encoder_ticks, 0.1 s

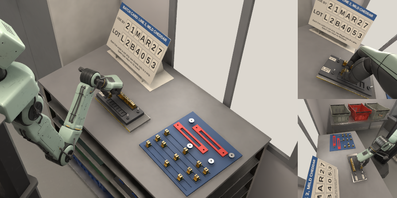R joints 2 9 123 -8 -95 28, 594 -20 879, 8 17 -98, 87 -49 -2, 1, tips 20 41 148, 22 69 150, 8 54 76, -13 51 67. Torso joints 587. Camera -517 -743 2249, 62 28 -73, 42 -91 0
2074,2147,3447,1960,969,2361,1,20,41,148,22,69,150,8,54,76,-13,51,67,587

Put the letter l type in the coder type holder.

2064,2120,3443,1942,1016,2374,0,20,52,145,23,58,147,8,54,76,-13,50,68,587
